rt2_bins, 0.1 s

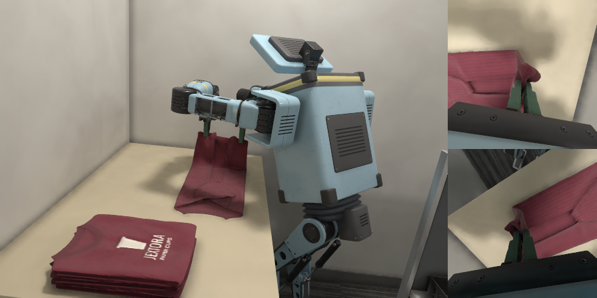R 379 70 171, 1 0 -100, -55 83 -1, 6. L 529 170 171, 1 0 -100, 55 -83 1, 7. Base. Camera -764 1086 617, 74 -59 -31, -60 -80 9

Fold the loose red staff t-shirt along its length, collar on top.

0 128 129 128 128 128 127 244 128 129 128 128 129 127 244 128 128 128
